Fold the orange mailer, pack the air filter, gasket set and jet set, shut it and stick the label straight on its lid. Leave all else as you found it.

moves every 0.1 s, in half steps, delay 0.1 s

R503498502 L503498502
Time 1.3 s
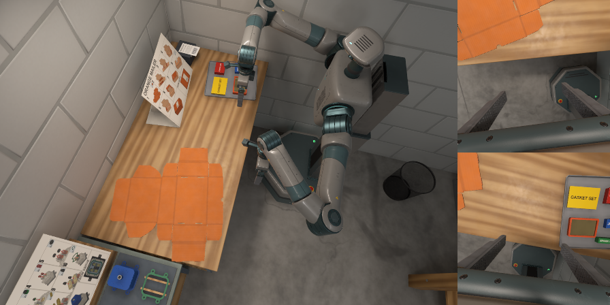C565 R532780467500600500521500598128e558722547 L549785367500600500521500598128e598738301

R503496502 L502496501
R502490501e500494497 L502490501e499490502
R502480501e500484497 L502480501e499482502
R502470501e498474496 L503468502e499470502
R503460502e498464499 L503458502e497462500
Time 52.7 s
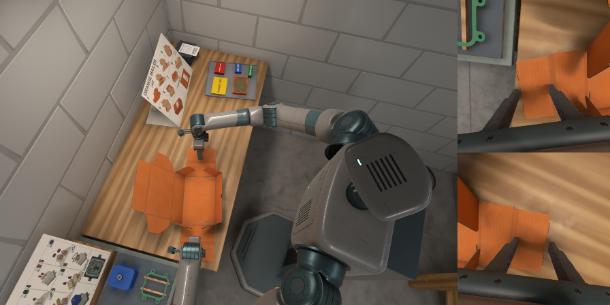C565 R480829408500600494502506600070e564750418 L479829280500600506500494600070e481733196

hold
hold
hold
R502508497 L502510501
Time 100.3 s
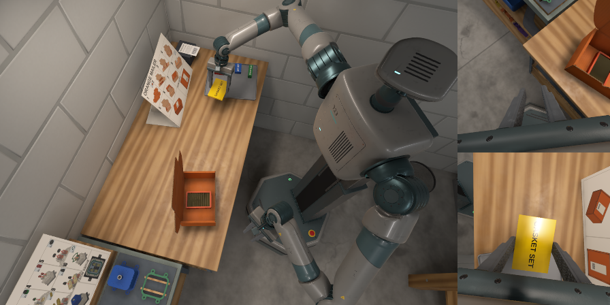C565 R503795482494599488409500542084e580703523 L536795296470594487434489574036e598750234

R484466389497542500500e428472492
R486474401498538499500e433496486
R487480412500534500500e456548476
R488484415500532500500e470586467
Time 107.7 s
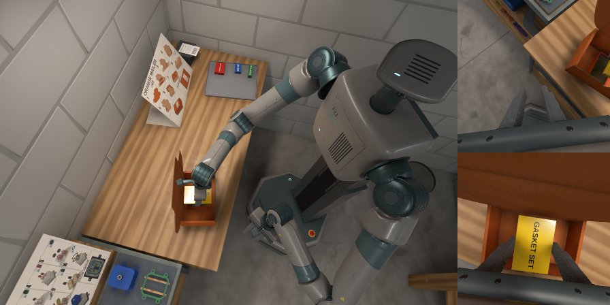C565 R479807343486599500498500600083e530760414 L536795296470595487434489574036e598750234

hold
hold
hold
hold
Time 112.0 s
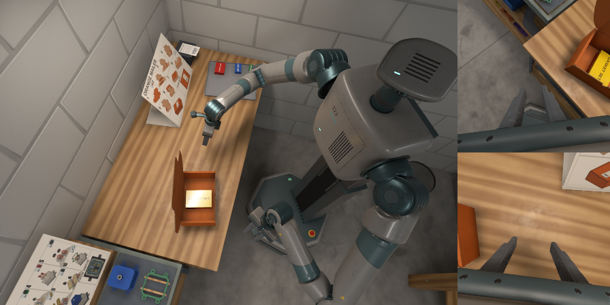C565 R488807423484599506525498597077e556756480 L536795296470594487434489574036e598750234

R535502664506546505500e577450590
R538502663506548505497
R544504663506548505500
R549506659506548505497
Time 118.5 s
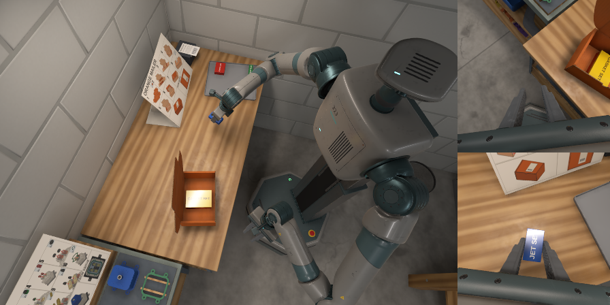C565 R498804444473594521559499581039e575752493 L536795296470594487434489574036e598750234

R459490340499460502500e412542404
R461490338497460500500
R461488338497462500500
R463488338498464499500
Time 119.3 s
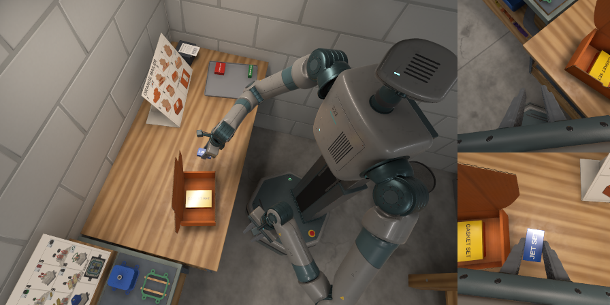C565 R485802391467594508520499598039e549765458 L536795296470594487434489574036e598751234

R475502339499470502500
R479506344497474500500
R482512353497478500500
R488516365497484500500
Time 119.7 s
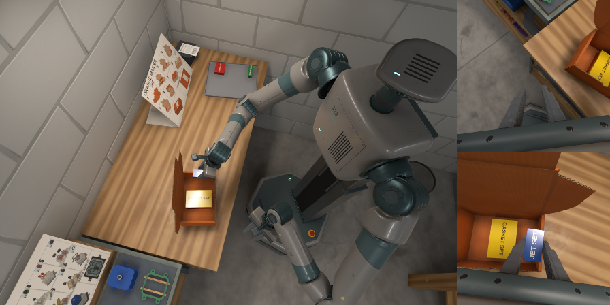C565 R481803365466594502504499600039e539765439 L536795296470594487434489574036e598750234

R492520375
R496518404
R500512442
hold
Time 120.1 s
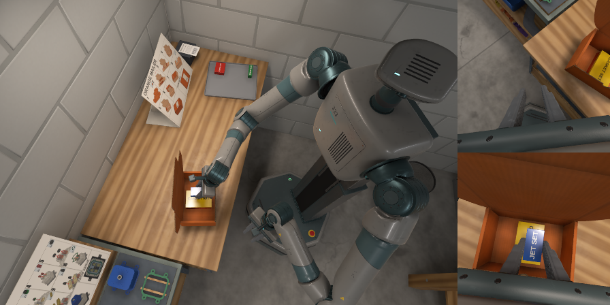C565 R479806345466594500499500600039e536765421 L536795296470594487434489574036e598750234

hold
hold
hold
R502534504e504502505
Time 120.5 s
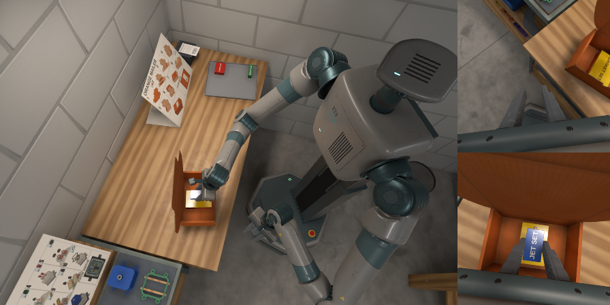C565 R479806343466594500499500600039e536765419 L536795296470594487434489574036e598750234

R502570504
R501588506
R501578506
R502550504
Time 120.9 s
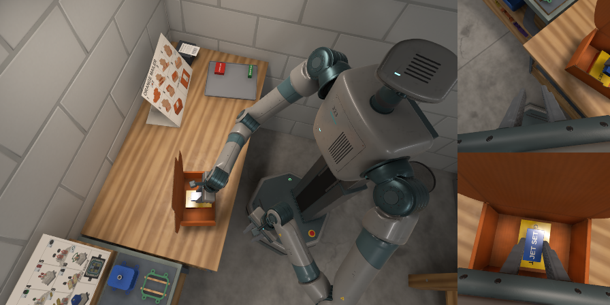C565 R479817344466594500499500600039e538766420 L536795296470594487434489574036e598750234

hold
hold
hold
hold
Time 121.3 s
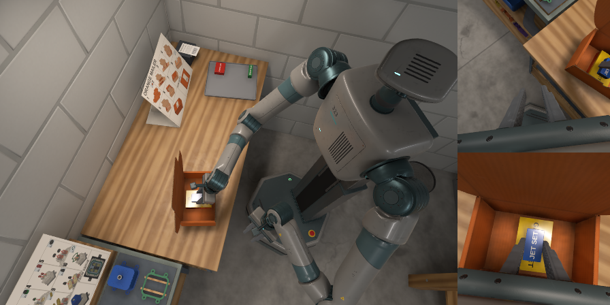C565 R479822344466594499499500600039e540767420 L536795296470594487434489574036e598750234

R500498503500500500512 L465480503498528499500
R500492503500500500513 L428462502495558496500
R500460503 L396448503494580495500
R501426506500498500500 L389444503494588495500
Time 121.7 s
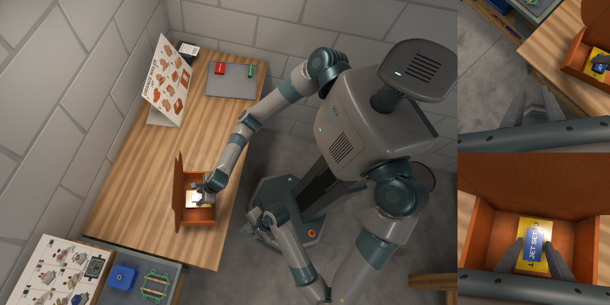C565 R479821344466594500499500600052e540767420 L529792296469595491449491585036e595747232

R504402521498484503500 L390444506494590495500
R510400543495464504494e472478579 L395444508495590496500
R518412575492440507500e477470641 L399448510494588498500
R523426601488420509489e486454691 L403452511494584498500
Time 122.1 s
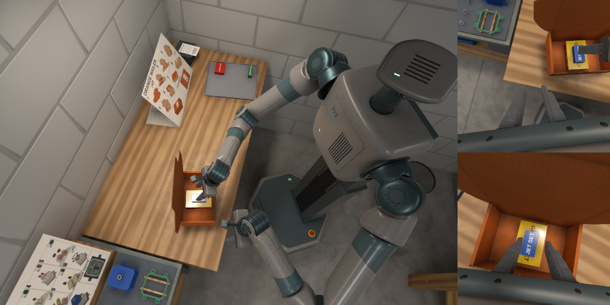C565 R480807347465593494487502599052e537765425 L511784296471596504497495600036e583734228

R524438620487410510500e499434721 L406458511494582498500
R521444627485406509484e508412729 L409462510495580496500
R515444625485406509500 L413466508495580496500
R506446620485408509500 L412466506494578498500
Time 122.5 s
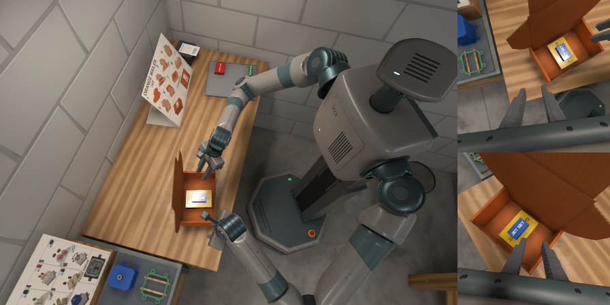C565 R483796366468590471441506581036e536757458 L495777298477596513542498591036e571724228

R490446608487414510500 L415470505494576498500
R474446596488420509500 L418474505494576498500
R452446582488428509500 L421480505494574498500
R437450568490436507500 L421484505494574498500
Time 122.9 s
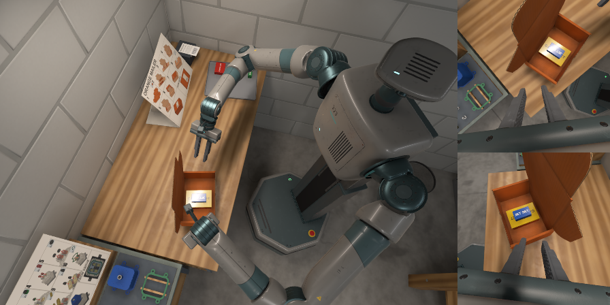C565 R481788384483587453410506543036e537737486 L481773299487597518576498565036e559716234

R426456554490444507500 L422490506494572498500
R419462539491448505500 L425496505494572498500
R412470528492454507500 L428500505494570498500
R414478517494460505500 L432504503496566499500
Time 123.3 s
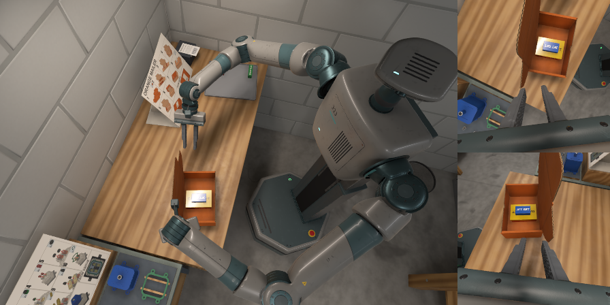C565 R468782393497583445401505512036e533727490 L468772300497598519596498529036e547710244

R438486508496474505500 L453502502497546500500
L477502500497526500500
hold
hold
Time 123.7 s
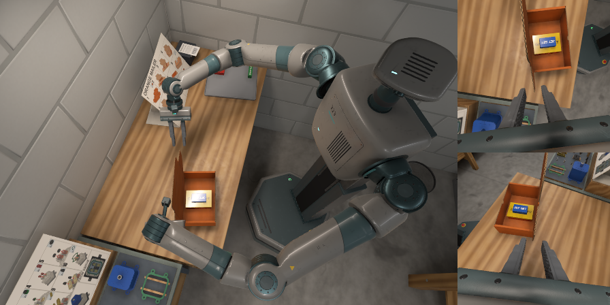C565 R458780394504582443400503497036e525726483 L460773300503598518600497503036e538706256

hold
R503498500500500500500
hold
hold
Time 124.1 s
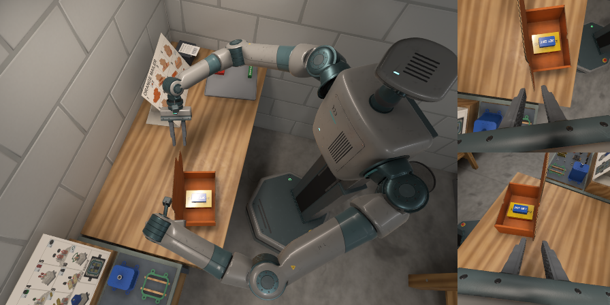C565 R458780394504582443400503497036e525726483 L460772300502598517600497503036e538706256

hold
hold
hold
R505496496 L505496496
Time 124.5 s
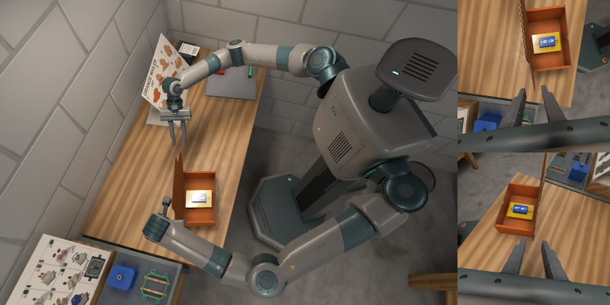C565 R458780394504582443400503497036e525726483 L460772300502598517600497503036e538706256

R506496495
hold
hold
hold
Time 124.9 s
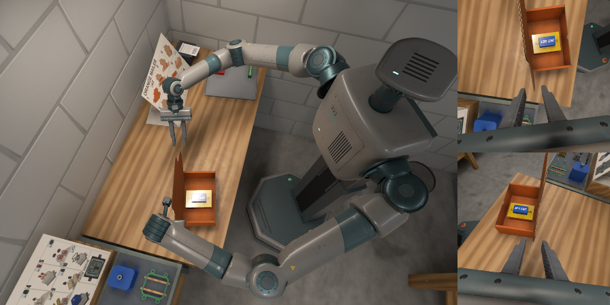C565 R459779394504582443400503497036e525726483 L460772300502598517600497503036e538706256

R503514487500502503497 L503518502500502503500
R501532476499502504500 L502538507502502504495
R504550462499502504500 L501560511501502506500
R503558457499502504495 L500570513502502504495
R503564454500502503500 L502576514500502503500
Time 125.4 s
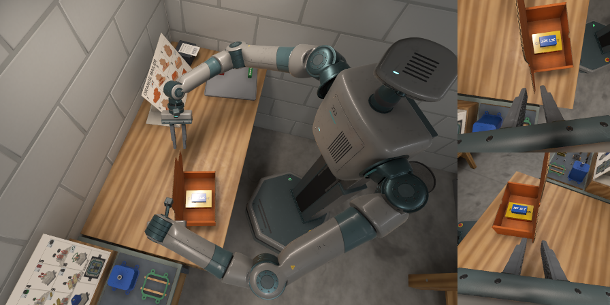C565 R459784391502582442400501498033e525729481 L460777301501598518600499502031e539709256

R501562456 L503574512e498532529
R503544467 L504554508e496520522
R503522480502500501495 L503528502499500502495
hold
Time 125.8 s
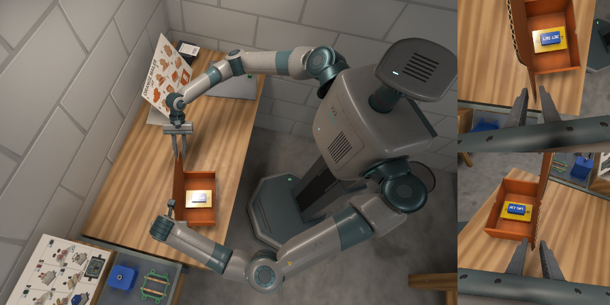C565 R459794384501582442400500499028e525734476 L460790303500598518600500502026e539714260

R504498498500500500495 L503498500500500500495
hold
R503498500500500500495 L503498500500500500495
hold
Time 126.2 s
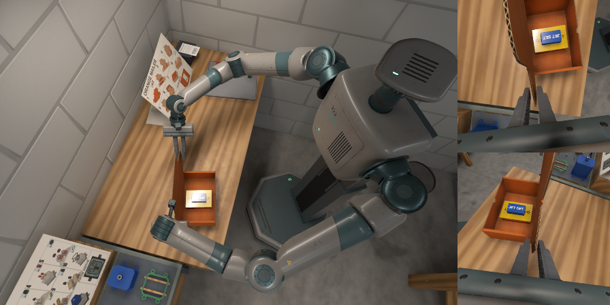C565 R459795383501582443400500499018e525735475 L460791303500598517600500501016e539714260

R501498498502500501496 L504498498502500501497
L504498498
R504496498500500500497 L504498498500500500497
hold
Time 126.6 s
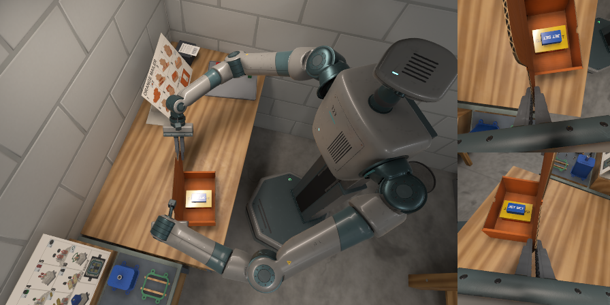C565 R459795383501582443400500499008e525735475 L460791303500598518600500501006e539714260

R503498500500500500497
hold
R504498498499504502500 L506498499499496502500
R514498495499528502505 L516498502500472503505
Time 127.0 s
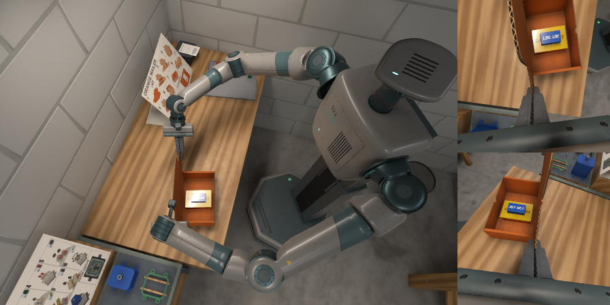C565 R459795383501582443400500499002e525735475 L460791303500598518600500502002e539714260

R525500494500554503500 L526498505500446503500
R536500490499574504500 L538498509500424503500
R542500485498580503500 L543498513500416503500
R543500480498582503500 L541500516503412502500
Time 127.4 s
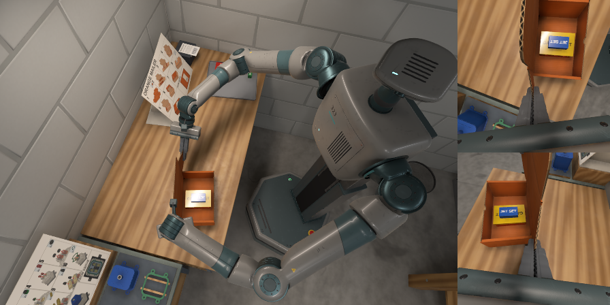C565 R462795383482582445404498528002e531736481 L463791304493598517595502530002e543717254

R538500477496582502500 L537500521503412502500
R534500473496584502500 L532502524503412502500
R530500470496584502500e551602421 L530500526503412502500e517528501
R527500468495584504500 L528500529505412504500
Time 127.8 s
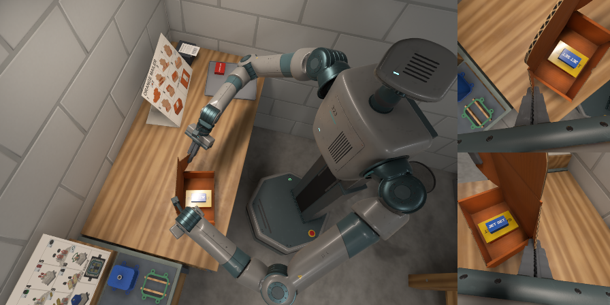C565 R468795380458581459428497569002e541746481 L469791307484598512569503573002e549723250

R524500466495584504500 L526500532505412504500
R520500465495584504500 L519500535505414504500
R517500465495582504500 L516502535506416505500
R517504468493574510500 L517506531509428512500
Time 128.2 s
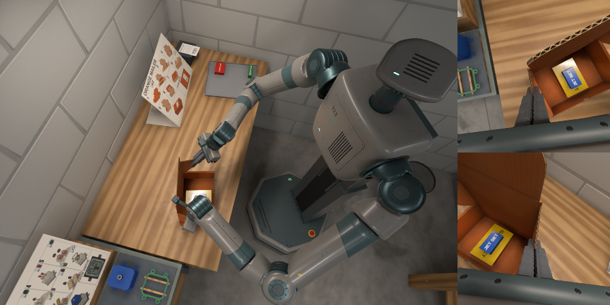C565 R471796375441579482468498595002e549763463 L473791312477597504525502597002e551728252

R519508472492564517500 L520512526509442522500
R523516480492546529500e563544432 L528520516506462535500
R527524488494528544500e574534476 L533528510505478546500
R529532495497512553500 L535536504503492555500
